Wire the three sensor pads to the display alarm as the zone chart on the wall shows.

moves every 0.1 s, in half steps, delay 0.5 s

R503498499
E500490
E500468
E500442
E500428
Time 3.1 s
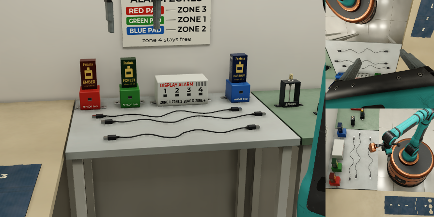C518 R479540526500600500408500460110

E500437
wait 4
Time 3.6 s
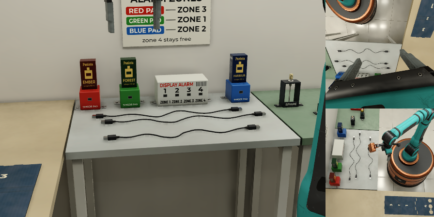C518 R479540526500600500408500460110

hold
hold
hold
E503507
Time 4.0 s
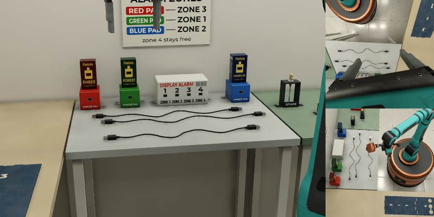C518 R479540526500600500408500460110

E511529
E524561
E538597
E549626
E555643
E556646
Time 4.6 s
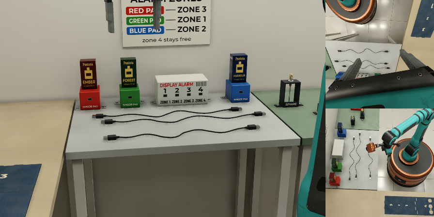C518 R479540526500600500408500460110

E551633
E541607
E527570
hold
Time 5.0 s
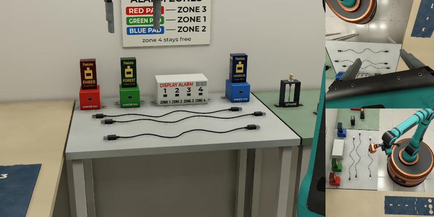C518 R479540526500600500408500460110

hold
hold
hold
hold
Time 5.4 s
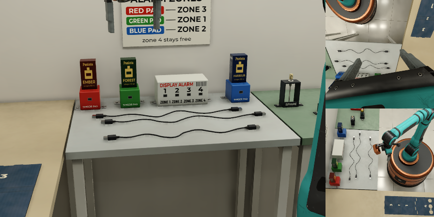C518 R479540526500600500408500460110

hold
R495512511504492502496
R488532528509482504487
R477558553514468508500
R468580571519458511489
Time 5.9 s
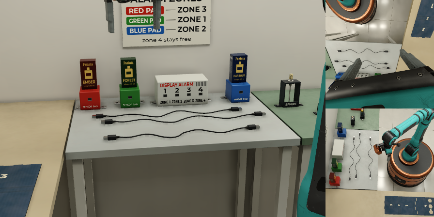C518 R479540526500600500408500460110

R462598588521450516500
R458610599523444519489
R456614604524440522500
R455616604522438524490
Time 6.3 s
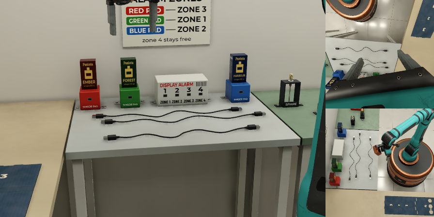C518 R478543529499600502411500455097

R455616603519440526500
R455614603517440527489
R457614604516440530500
R457614604513440532490
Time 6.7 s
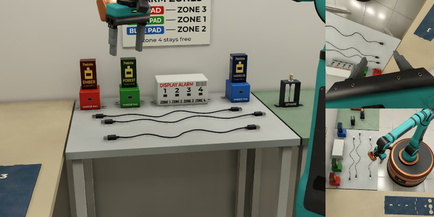C518 R471559543488599512427499432075

R458614602509442531500
R456610602508444531492
R460602595505446528500
R465590583504452526497
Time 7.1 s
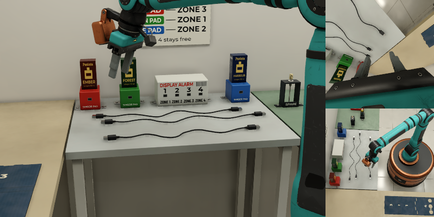C518 R463579561470594514455499411054

R473570564502462520500
R483552546500472516500
R491528526500484510500
hold
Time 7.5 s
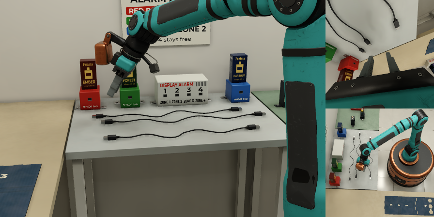C518 R456598578450587505488499401036

R500500502
hold
hold
hold
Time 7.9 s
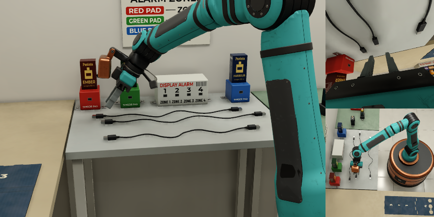C518 R451610589441581494510500400033

hold
R502496498
R502494496
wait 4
R502510500
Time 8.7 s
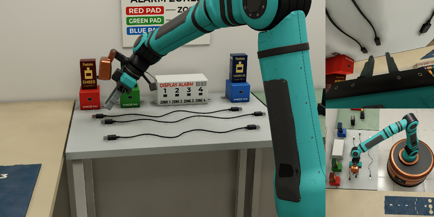C518 R451611590440580493511500401033

R504522500
R504540498
R504550498
R502550498
R502546498
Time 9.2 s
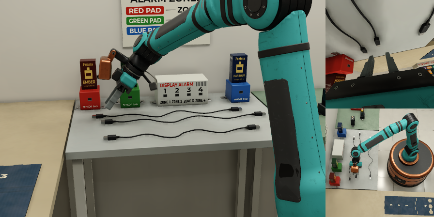C518 R451611589440580493511500401033

R500532500
R502518498
R502508498
hold
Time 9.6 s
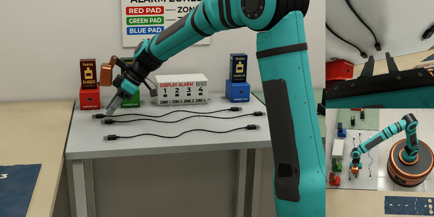C518 R451618589440580493511500401033

hold
R500498500500500500467
hold
hold
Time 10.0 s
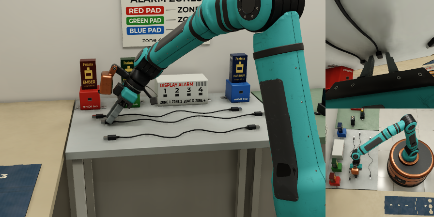C518 R451624589440580493511500401033

R502496498
hold
hold
hold
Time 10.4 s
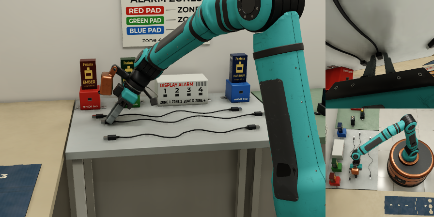C518 R451624589440580493511500401023

R502480498502504500500
R502462500502510500500
R508442505502524500500
R513436511500538500500
R521444517500554500500
R526456522500562500500
R530472526502568500500
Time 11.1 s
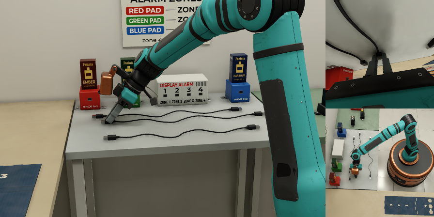C518 R451624589440580493511500401015

R531482527502568500500
R533490528502568499500
R532494528502568499500
R532498529502568499500
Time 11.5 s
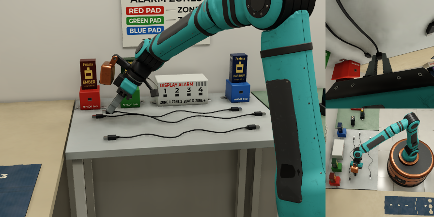C518 R453614591440580504493500400015

R531500527502568499500
R531500527500566500500
R532500528500566500500
R531502535503566500500
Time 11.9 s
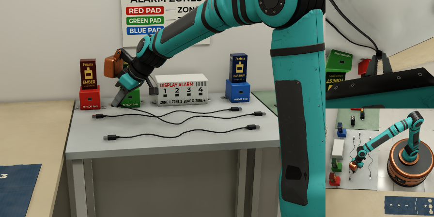C518 R458611596446580527455500411015

R529506538503568500500
R525510545503564499500
R522514548500558500500
R513516547500544500500
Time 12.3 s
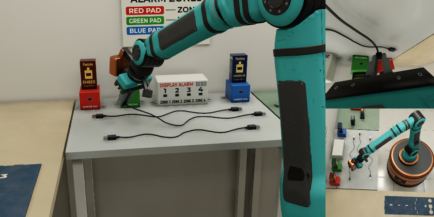C518 R463611600461580545425500434015

R508516539500530500500
R503512527
hold
hold
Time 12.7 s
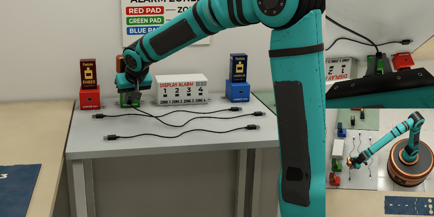C518 R467612605478580556407500462015

hold
R498496514502502500500
R494496528
R493496537
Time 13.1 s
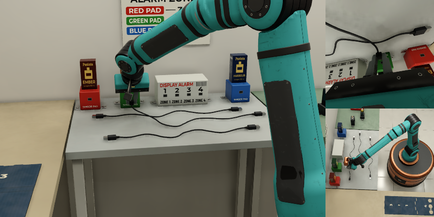C518 R469615613492580559401500486015

R496496536
R498496530
R499496524
R499496522
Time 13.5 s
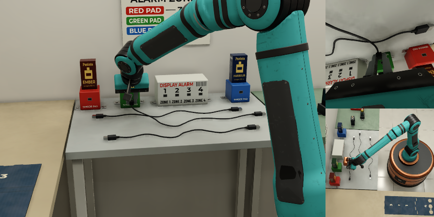C518 R469616615493580560401500488015

R500496518
R500498518502500500500
R500498520504500500500
R500498520506500501500
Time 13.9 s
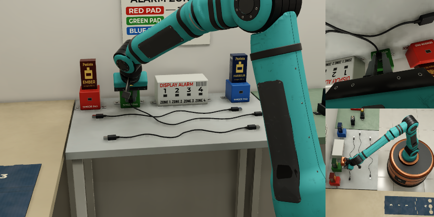C518 R468616621493580560401501488015

R499498524
R499498522508500503500
hold
R502500504504500500500
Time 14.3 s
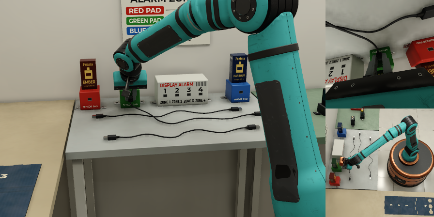C518 R467615624493580560401501488015

R502498498500500500500
hold
R502498498
hold
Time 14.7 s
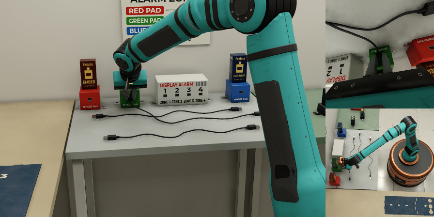C518 R467615625493579560401500488015

hold
R504496502516502502500
R503494504528502503500
R501494510530500504500
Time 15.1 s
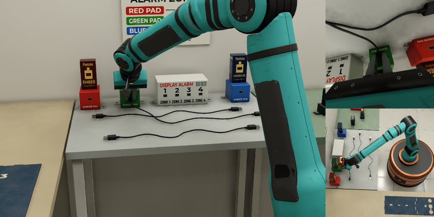C518 R467615625493580560401500488015

R501496512
R501496512
hold
R501496506
R502496498502500502500
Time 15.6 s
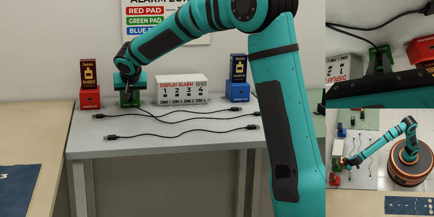C518 R467615625493574567401501489015

R502496496500500502500
hold
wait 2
R502498498504500500500
R502500498506500501500
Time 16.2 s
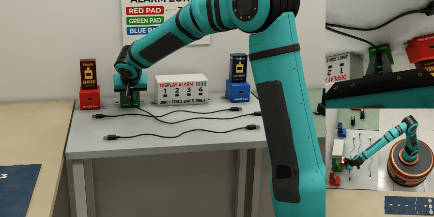C518 R467615625492572569401500488015

R502500502508500501500
R501500506508500501500
R501500510
R501500512506500501500
R500500514
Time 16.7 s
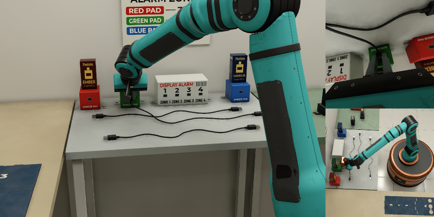C518 R467615625492572569401500488015

R501500512
R502500504502500500500
R502500498500500500500
R502500496
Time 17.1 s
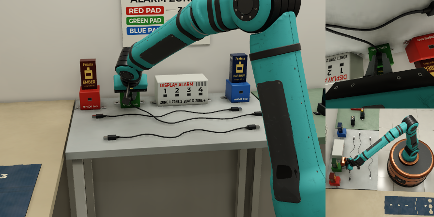C518 R467615625492569572401500488015

hold
hold
R502500498502502500500
R502500498504502500500
R502500500506502501500
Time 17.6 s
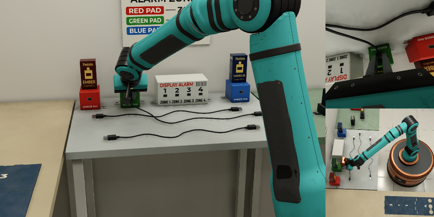C518 R467615625492569572401500488015

R501502506506500501500
R501502510506500501500
R500502514
hold
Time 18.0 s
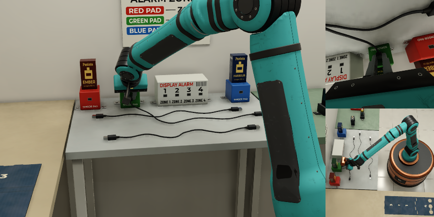C518 R467615625491569572401500488015

R501502512
R502502504502500500500
R502502498500500500500
R502500496
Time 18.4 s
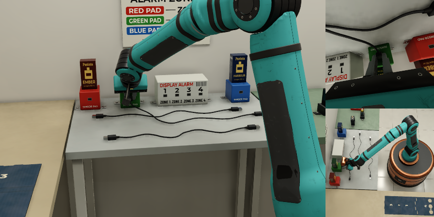C518 R467615625492568573401500488015

hold
hold
hold
R502502496502500500500
R502502496504500500500
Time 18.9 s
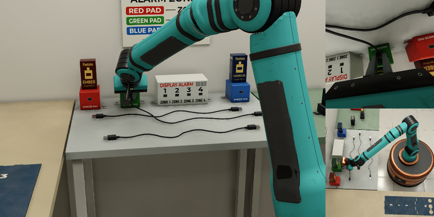C518 R467615625492568573401500488015

R502502500
R502502504506500501500
R501502510
R500502514506500501500
hold
